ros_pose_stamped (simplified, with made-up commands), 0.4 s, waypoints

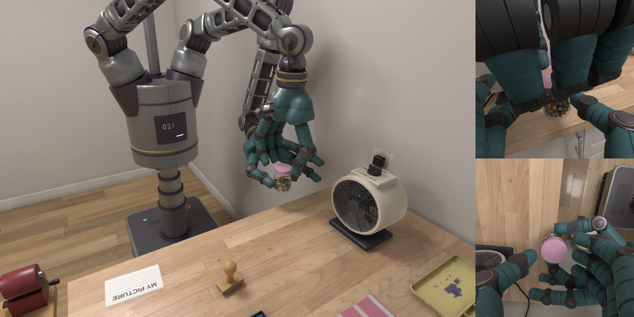R 782 180 173, 0 0 -100, -99 -10 0, 68, tips 0 -50 232, 37 47 235, 0 47 235, -37 47 235. L 774 181 105, 95 -22 -23, -25 -96 -14, 51, tips 0 42 231, 37 -125 232, 0 -37 233, -37 -124 232. Camera 1380 -328 567, -78 44 -45, 49 87 0
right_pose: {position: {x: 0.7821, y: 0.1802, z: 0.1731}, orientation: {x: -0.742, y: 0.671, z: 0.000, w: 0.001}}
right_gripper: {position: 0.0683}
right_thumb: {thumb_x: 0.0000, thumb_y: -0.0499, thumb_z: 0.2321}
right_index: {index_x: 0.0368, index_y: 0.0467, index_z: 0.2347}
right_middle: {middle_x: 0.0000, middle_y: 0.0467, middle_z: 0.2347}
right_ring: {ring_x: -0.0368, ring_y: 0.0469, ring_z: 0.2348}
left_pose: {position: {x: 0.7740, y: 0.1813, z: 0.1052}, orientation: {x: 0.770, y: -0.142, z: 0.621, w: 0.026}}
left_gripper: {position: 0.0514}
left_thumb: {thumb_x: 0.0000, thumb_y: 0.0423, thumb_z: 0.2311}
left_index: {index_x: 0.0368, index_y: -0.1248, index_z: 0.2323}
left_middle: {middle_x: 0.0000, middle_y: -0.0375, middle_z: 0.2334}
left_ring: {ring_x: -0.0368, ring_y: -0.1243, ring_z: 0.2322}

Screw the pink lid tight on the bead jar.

right_pose: {position: {x: 0.7838, y: 0.1783, z: 0.1652}, orientation: {x: -0.738, y: 0.674, z: 0.001, w: 0.001}}
right_gripper: {position: 0.0598}
right_thumb: {thumb_x: 0.0000, thumb_y: -0.0439, thumb_z: 0.2321}
right_index: {index_x: 0.0369, index_y: 0.0407, index_z: 0.2347}
right_middle: {middle_x: 0.0000, middle_y: 0.0407, middle_z: 0.2347}
right_ring: {ring_x: -0.0369, ring_y: 0.0409, ring_z: 0.2348}
left_gripper: {position: 0.0368}
left_thumb: {thumb_x: 0.0000, thumb_y: 0.0174, thumb_z: 0.2231}
left_index: {index_x: 0.0369, index_y: -0.1245, index_z: 0.2324}
left_middle: {middle_x: 0.0000, middle_y: -0.0007, middle_z: 0.2204}
left_ring: {ring_x: -0.0369, ring_y: -0.1242, ring_z: 0.2323}
